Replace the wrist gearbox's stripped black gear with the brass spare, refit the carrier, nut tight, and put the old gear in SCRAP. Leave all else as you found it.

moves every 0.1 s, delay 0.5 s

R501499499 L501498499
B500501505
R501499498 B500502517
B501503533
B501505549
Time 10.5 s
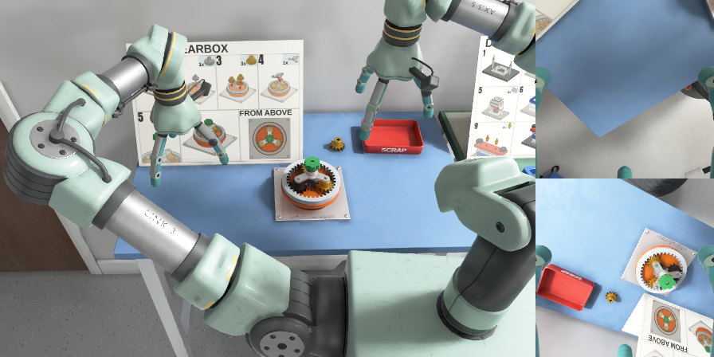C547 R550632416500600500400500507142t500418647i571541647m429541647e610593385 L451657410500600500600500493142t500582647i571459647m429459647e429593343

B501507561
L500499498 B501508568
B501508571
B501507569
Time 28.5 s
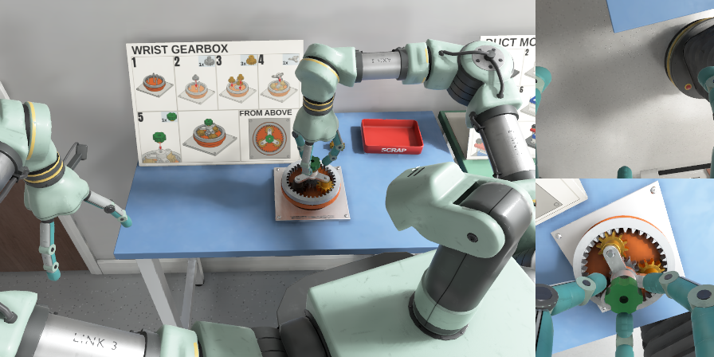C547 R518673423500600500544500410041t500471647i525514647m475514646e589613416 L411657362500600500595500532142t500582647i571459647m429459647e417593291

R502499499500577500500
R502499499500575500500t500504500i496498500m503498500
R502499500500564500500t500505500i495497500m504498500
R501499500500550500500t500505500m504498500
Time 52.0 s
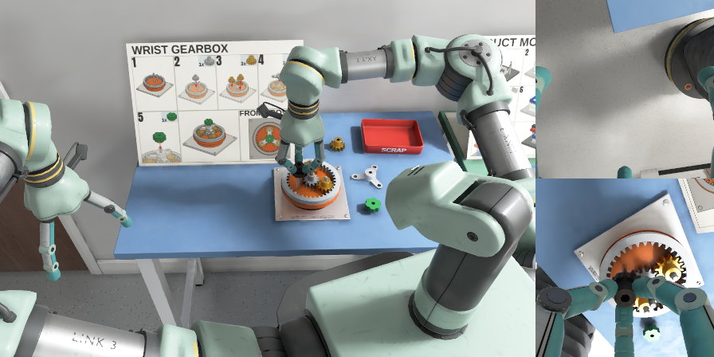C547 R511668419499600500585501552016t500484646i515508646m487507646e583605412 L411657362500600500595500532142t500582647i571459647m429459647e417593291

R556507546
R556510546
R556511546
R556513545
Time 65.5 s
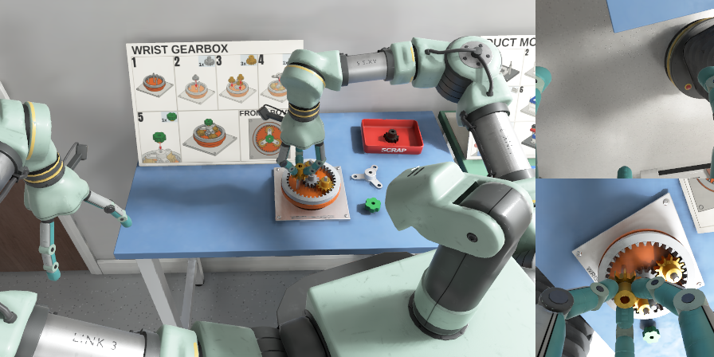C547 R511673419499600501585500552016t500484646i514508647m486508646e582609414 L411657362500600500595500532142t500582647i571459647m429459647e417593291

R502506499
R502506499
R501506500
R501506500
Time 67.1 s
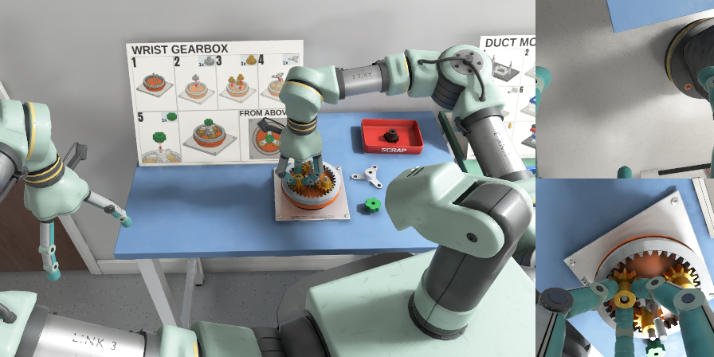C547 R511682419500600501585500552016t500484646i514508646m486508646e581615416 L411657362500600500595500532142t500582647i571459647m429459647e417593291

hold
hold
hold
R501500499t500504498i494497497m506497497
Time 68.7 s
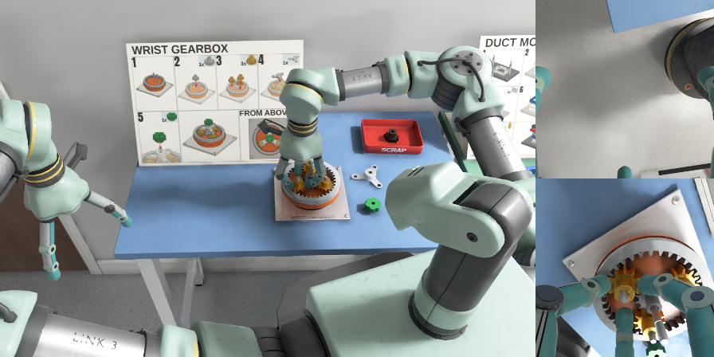C547 R511680419499600501585500552033t500475647i521512647m479512647e582613415 L411657362500600500595500532142t500582647i571459647m429459647e417593291

R551499521500487499500
R559506524500487499500
R563509525500487499500
R565511525500487500500
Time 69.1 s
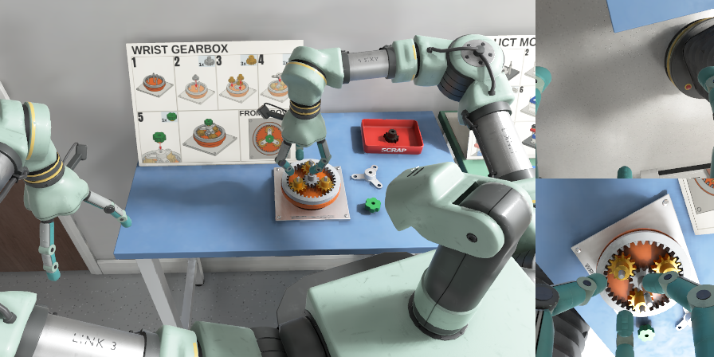C547 R514670420499600501581500559040t500472647i524514647m476514647e585607413 L411657362500600500595500532142t500582647i571459647m429459647e417593291

R564512525500487500500
R559518524500487500500
R552524521499487499500
R539529515499487499500
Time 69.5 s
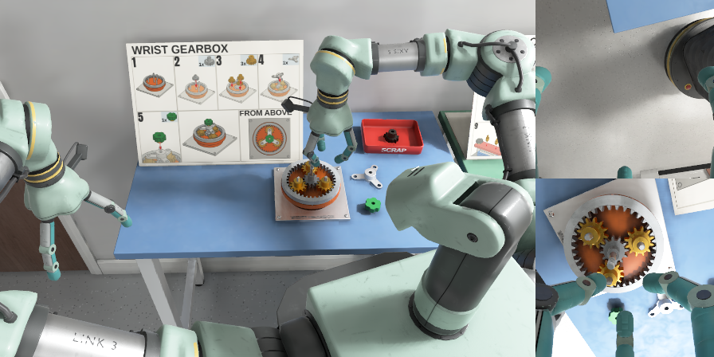C547 R530670426500600501572499569041t500471647i524514647m476514647e600607414 L411656362500600500595500532142t500582647i571459647m429459647e417593291

R527531510499487499500
R515526505500489500500
R508519502500491500500
hold
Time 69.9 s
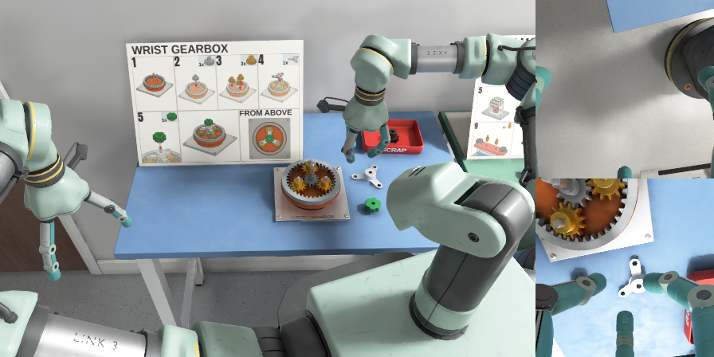C547 R549676434500600501562500579041t500471647i524514647m476514647e617611413 L411656362500600500595500532142t500582647i571459647m429459647e417593291

R502504500
hold
hold
hold
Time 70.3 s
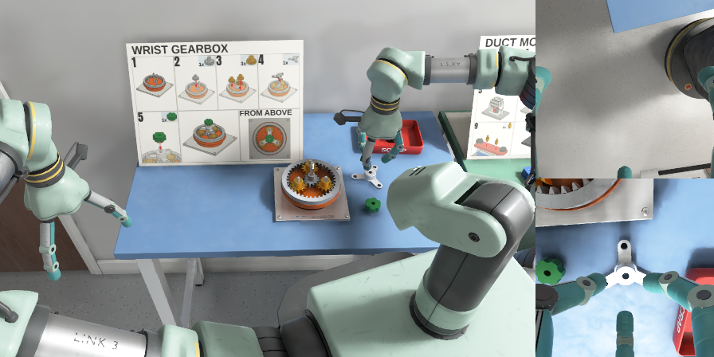C547 R556684436500600500551500586041t500471647i524514647m476514647e622616414 L411657362500600500595500532142t500582647i571459647m429459647e417594291

R501502499
R501506499501499500500
R501513499
R501519499
R501522499
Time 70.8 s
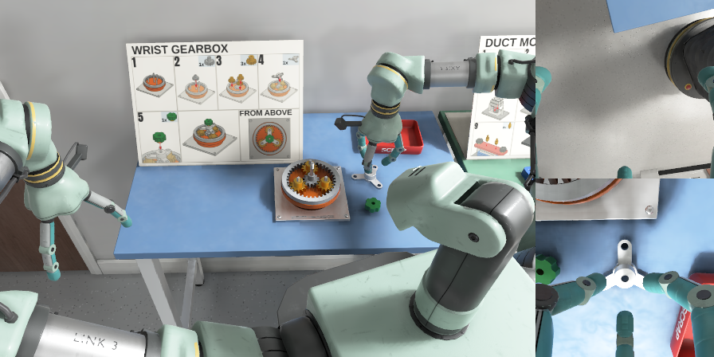C547 R556686436500600500549500587041t500471647i524514647m476514647e622616414 L411656362500600500595500532142t500582647i571459647m429459647e417594291

R501521499t500504500i496498500m504498500
R501517499t500505500i495497500m504497500
R501512499t500505500m504497500
Rt500505500i495497500m504497500
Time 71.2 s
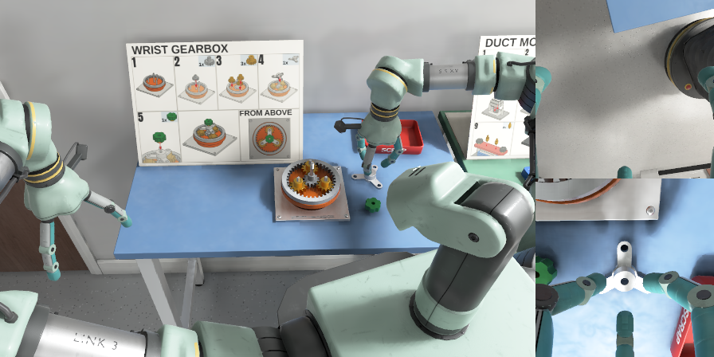C547 R556689436500600501548499588041t500471647i524514647m476514647e622618414 L411656362500600500595500532142t500582647i571459647m429459647e417593291

Rt500505500i495497500m505497500
Rt500505500i495497500
Rt500505500i497498500m505497500
Rt500504498i494497497m505497497
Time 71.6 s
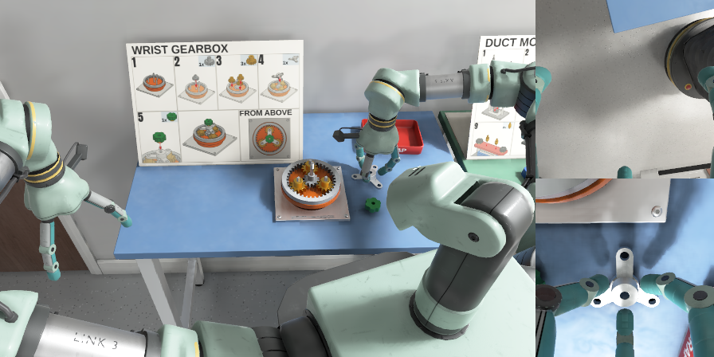C547 R556695436500600501548499588032t500476647i521512647m479512647e622622415 L411657362500600500595500532142t500582647i571459647m429459647e417594291

Rt500509495i487492493m512493493
Rt500514492i481489488m519489488
Rt500515493i481489489m519489489
hold
R501495499
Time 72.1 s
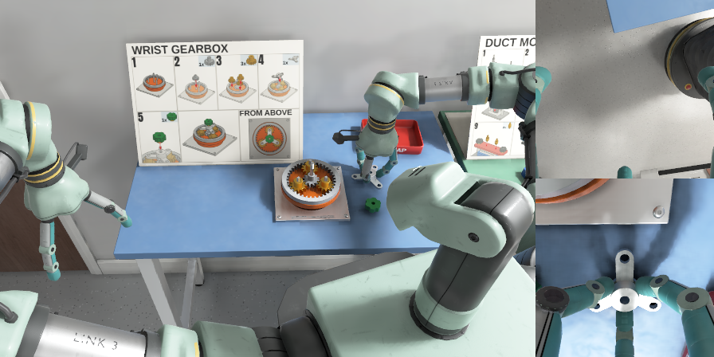C547 R556696436500600501548499588024t500480647i517510648m482510648e622622416 L411656362500600500595500532142t500582647i571459647m429459647e417593291

R501490499
R501480500500498501500
R501470500500495501500
R499457499500491501500
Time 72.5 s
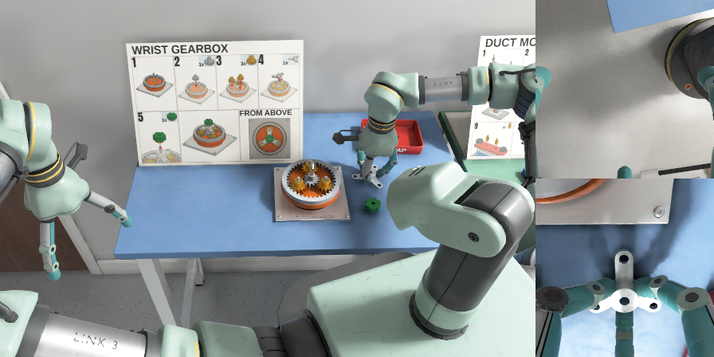C547 R556696436500600501548499588022t500481646i516509646m483510646e622622416 L411657362500600500595500532142t500582647i571459647m429459647e417594291

R495448497500487500500
R485445493500484500500
R473448488500482500500
R459458483499481500500
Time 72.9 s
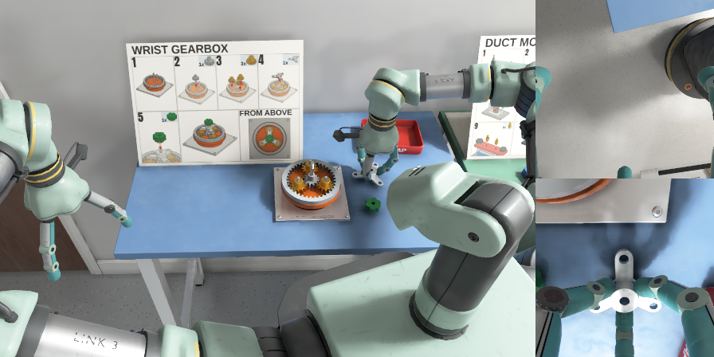C547 R556692437500600500547500588022t500481646i516509646m483510646e622620415 L411657362500600500595500532142t500582647i571459647m429459647e417594291

R448468479499481500500
R442477477500482500500
R442482476500482501500
R447486478500483501500
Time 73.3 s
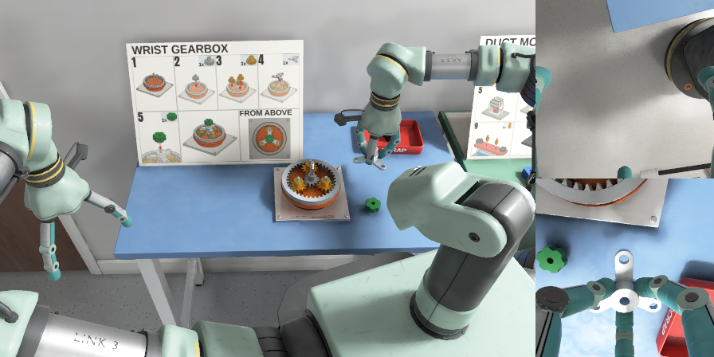C547 R552676435499600501533500595022t500481646i516509646m483510646e619610413 L411656362500600500595500532142t500582647i571459647m429459647e417593291

R454489480500484501500
R463495484500488501500
R471500487
R481504491
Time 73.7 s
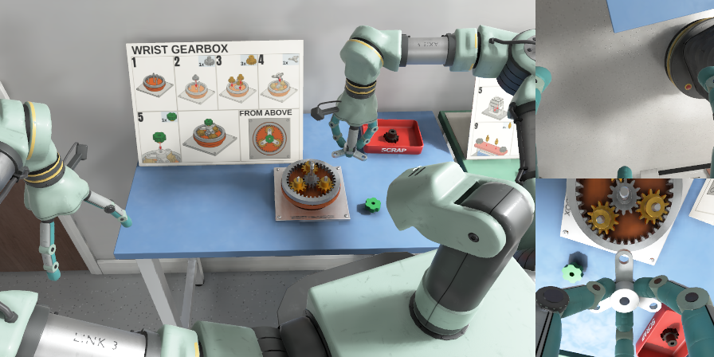C547 R535668429500600500513500599022t500481646i516509646m483510646e604605413 L411657362500600500595500532142t500582647i571459647m429459647e417593291

R490506495
hold
hold
R501500499
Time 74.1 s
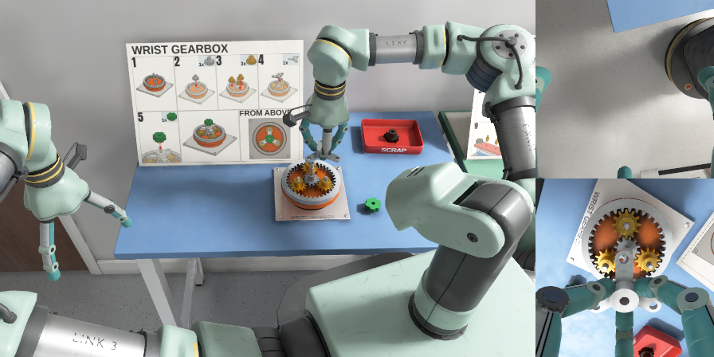C547 R521665424499600500499500600022t500481646i516509646m483510646e592603412 L411657362500600500595500532142t500582647i571459647m429459647e417593291

hold
hold
R501499499
R501500499
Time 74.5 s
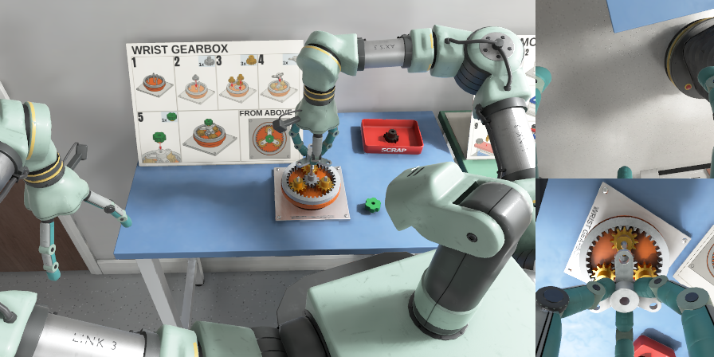C547 R518667423499600500498500600022t500481646i516509646m483510646e589604413 L411657362500600500595500532142t500582647i571459647m429459647e417593291

R501502498
R501504498
R501506499
R502506499
R502507500
R502506499
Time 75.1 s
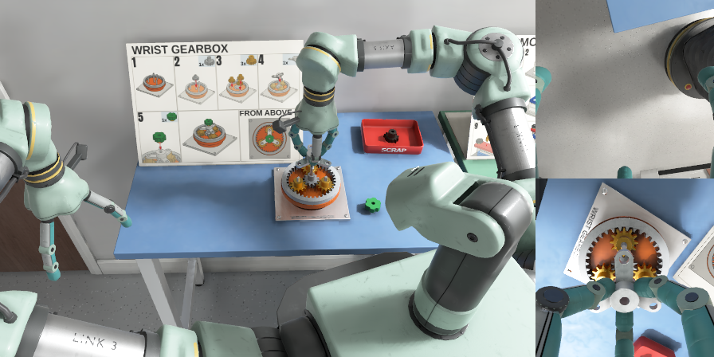C547 R518668423499600500498500600022t500481646i516509646m483510646e589605413 L411657362500600500595500532142t500582647i571459647m429459647e417593291

R502507499
R501507499i481491489
R501507499
R501507500
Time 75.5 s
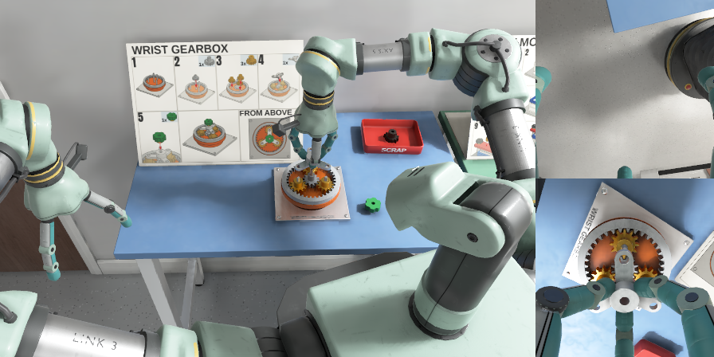C547 R518670423499600500498500600022t500481646i516509646m483510646e589606413 L411657362500600500595500532142t500582647i571459647m429459647e417593291

R502506499
R502506499
R502506499
R501507499
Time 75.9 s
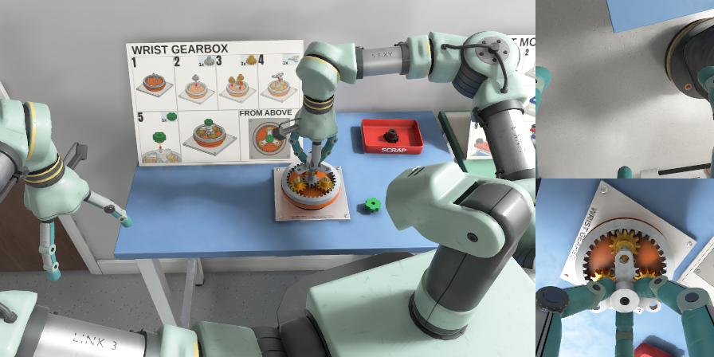C547 R518673423499600500498500600022t500481646i516510646m483509646e589607414 L411657362500600500595500532142t500582647i571459647m429459647e417593291

R501507499
R501507499
R502507499
R502506499
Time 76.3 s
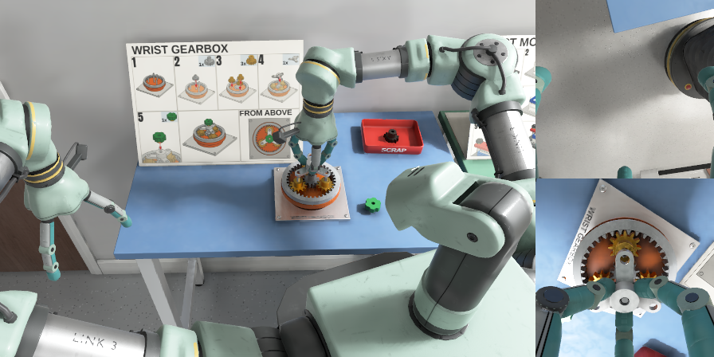C547 R518675423499600500498500600022t500481646i516510646m483509646e589609415 L411657362500600500595500532142t500582647i571459647m429459647e417593291

R502507499
R501506499
R501506499
hold
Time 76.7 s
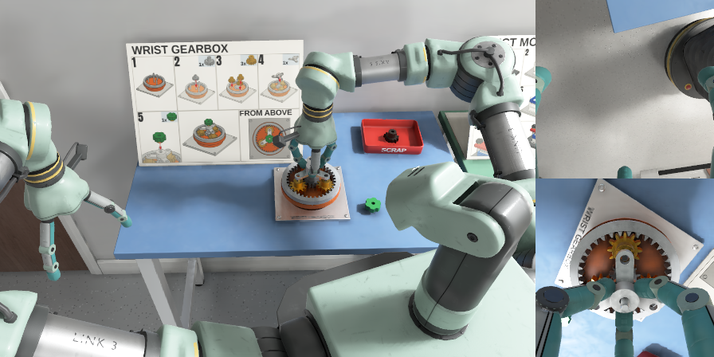C547 R518677423499600500498500600022t500481646i516510646m483510646e589610415 L411657362500600500595500532142t500582647i571459647m429459647e417593291

hold
hold
R501502500t500510495i486492493m514493493
R501501499t500504498i495497498m505497498
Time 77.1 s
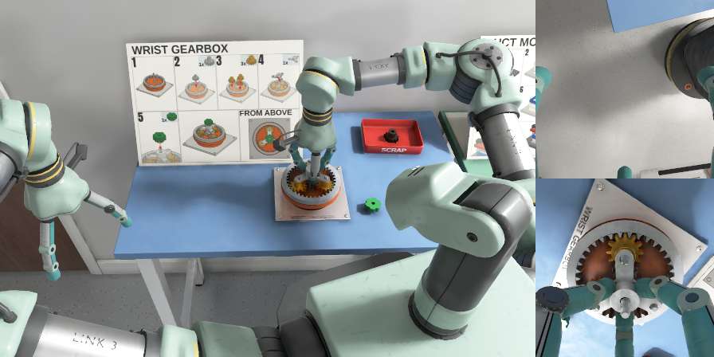C547 R518679423499600500498500600022t500481646i516510646m483510646e589611416 L411656362500600500595500532142t500582647i571459647m429459647e417593291

Rt500499500i501500500m499500500
R502500499t500498500i502501500m498501500
R502496499t500497500i503502500m498502500
R502490500t500496500i503502500m497502500
R501480499t500493500i507504500m494504500
R503471499t500495500i505502500m497502500
R509470497500498500500t500495500i505503500m496503500
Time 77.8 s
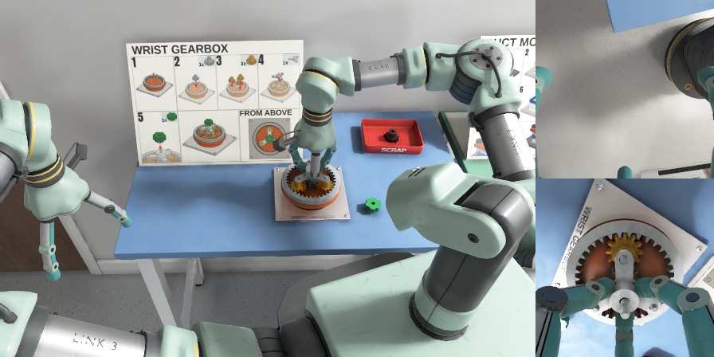C547 R518680423499600500498500600025t500480646i517510646m481510646e589611416 L411657362500600500595500532142t500582647i571459647m429459647e417593291

R519474494500496500500
R535486489500493500500i502501500
R549497485500492499500t500499500
R560506481500491499500
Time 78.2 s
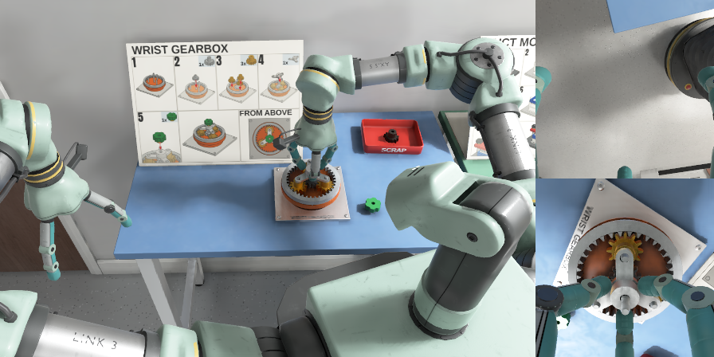C547 R518677423499600500498500600035t500474646i522513646m477513646e589609415 L411657362500600500595500532142t500582647i571459647m429459647e417593291

R565512480500491499500
R564520480500491499500
R559526481500491500500
R545531485500491500500
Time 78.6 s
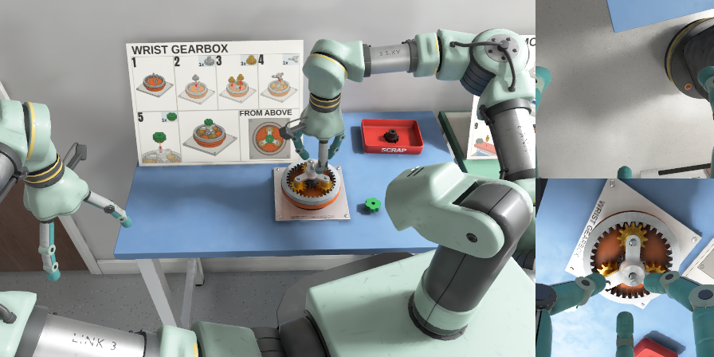C547 R524670421499600500493500600043t500471646i525515646m475515646e598605413 L411657362500600500595500532142t500582647i571459647m429459647e417593291

R531532489499492499500
R518528493499493499500
R509521496499494499500
R504512498
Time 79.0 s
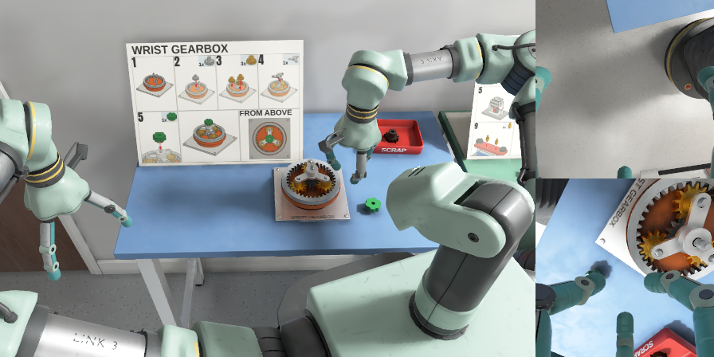C547 R544674415500600500484500599043t500470646i526515646m474515646e616608412 L411656362500600500595500532142t500582647i571459647m429459647e417593291

hold
hold
hold
hold
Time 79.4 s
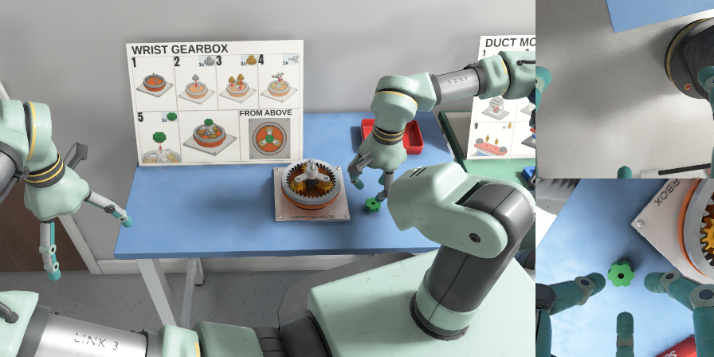C547 R553684411500600499475501597043t500470646i526515646m474515646e623613412 L411656362500600500595500532142t500582647i571459647m429459647e417594291

R501502500
R501505500501500500500
R502512500
R502518499501501501500
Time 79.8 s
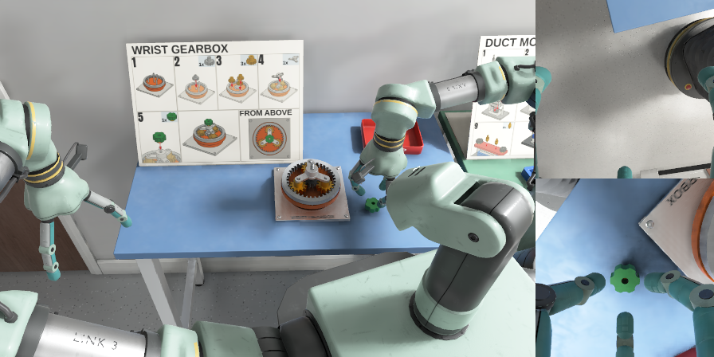C547 R554686411500600499473501596043t500470646i526515646m474515646e623614413 L411656362500600500595500532142t500582647i571459647m429459647e417593291

R502521499
R502520499t500503500i497498500m503498500
R501515500t500504500i496498500
R501511500i496498500m503498500
Rt500504500i496498500m503498500
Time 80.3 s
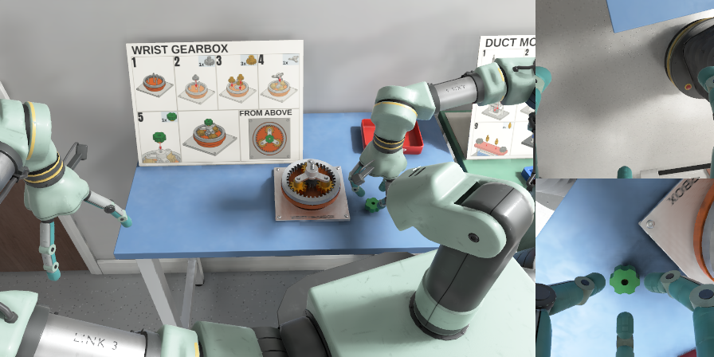C547 R554688411500600500473500596043t500470646i526515646m474515646e623616413 L411657362500600500595500532142t500582647i571459647m429459647e417593291

Rt500504500i496498500m503498500
Ri496498500m503498500
Rt500504500i496498500m504498500
Rt500504500i496497500m504498500
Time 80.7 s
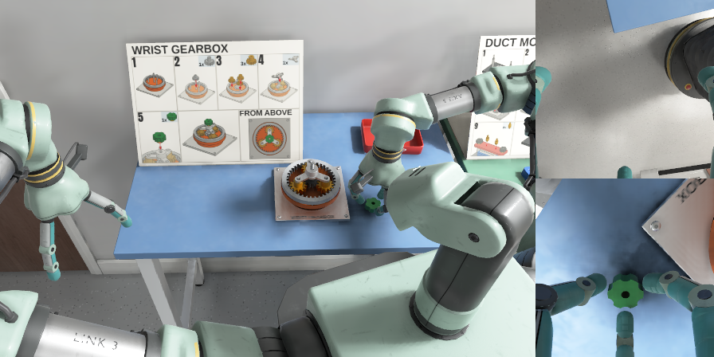C547 R554694411500600500474500596038t500473646i523513646m477514646e623619415 L411657362500600500595500532142t500582647i571459647m429459647e417593291

Rt500499500i499499500m499500500
Rt500505498i491495496m508495497
Rt500512495i484490491m516491492
Rt500517492i479487487m522488488
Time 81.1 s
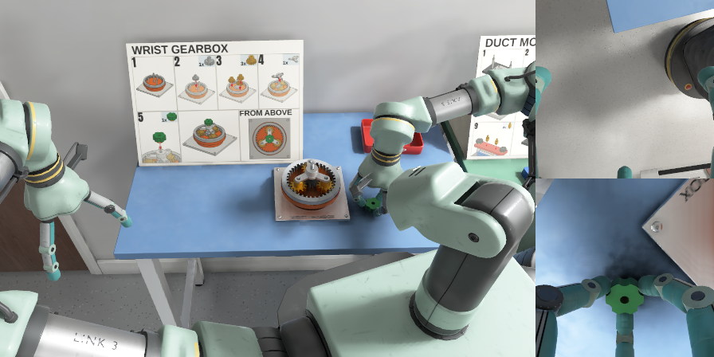C547 R554696411500600500473500596029t500478646i519511647m480512646e622620415 L411657362500600500595500532142t500582647i571459647m429459647e417593291

R501495499m520489488
R501490499
R501481499i480489488
R501472499500499500500t500510496i486492493m513493494
R499460500
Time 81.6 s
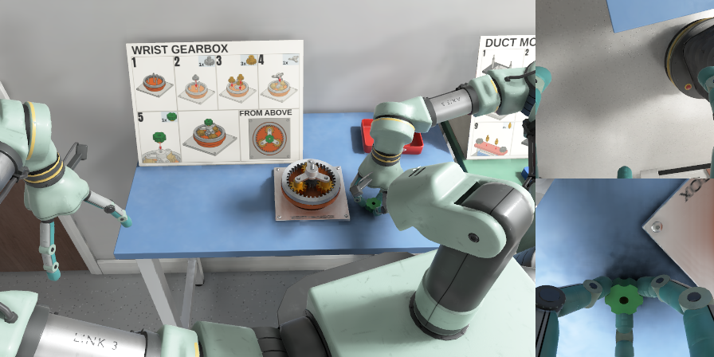C547 R554696411500600500473500596026t500479646i517510646m481510646e623620415 L411657362500600500595500532142t500582647i571459647m429459647e417594291

R495451501500498500500
R486447504t500511495m513492493
R475448507500498500500
R460457511500498500500
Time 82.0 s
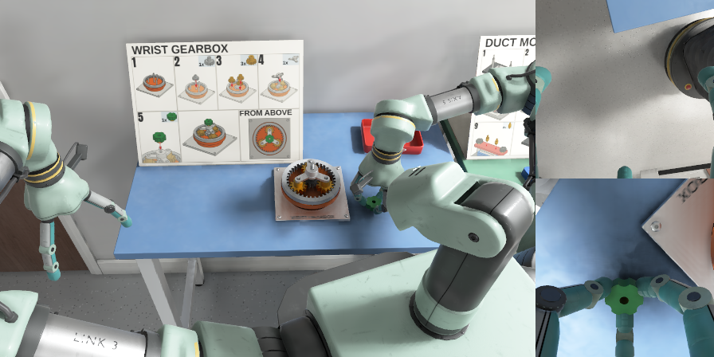C547 R554693411500600500473500596025t500479646i517510646m482510646e623617414 L411657362500600500595500532142t500582647i571459647m429459647e417593291

R449467514500498500500
R443476515500498500500
R443482515500498500500
R449486514500498500500
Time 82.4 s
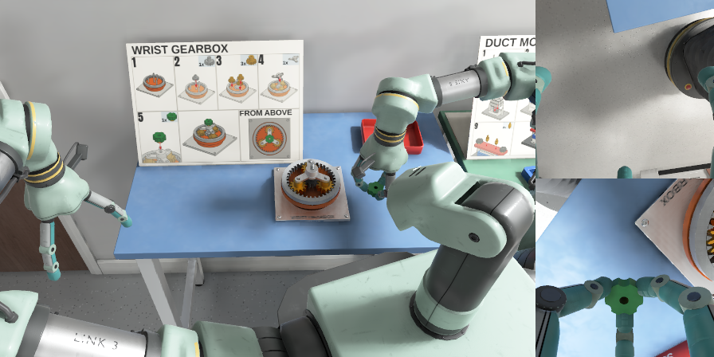C547 R552678412500600500472500596025t500479646i517510646m482510646e621608411 L411656362500600500595500532142t500582647i571459647m429459647e417593291

R455490512500498500500
R464495510
R472501508
R482504505
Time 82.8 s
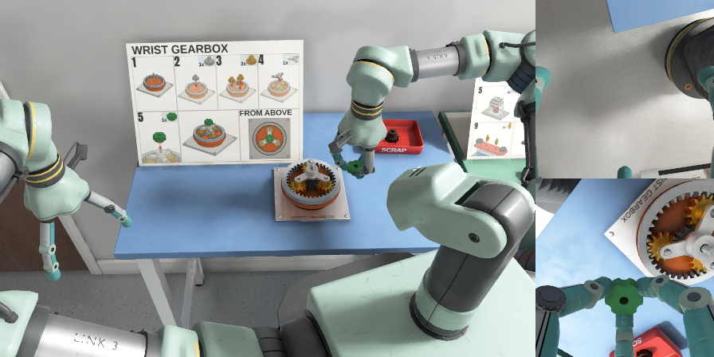C547 R536668417500600500470500595025t500479646i517510646m482510646e604603412 L411657362500600500595500532142t500582647i571459647m429459647e417593291

R490506503
hold
hold
R501500499
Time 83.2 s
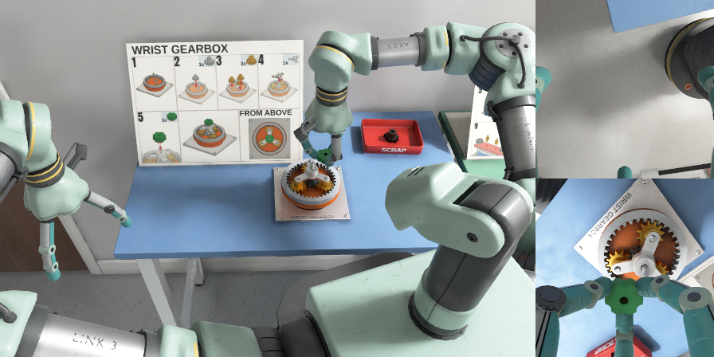C547 R522665421501600499468501595025t500479646i517510646m482510646e591602412 L411657362500600500595500532142t500582647i571459647m429459647e417593291

hold
hold
hold
hold
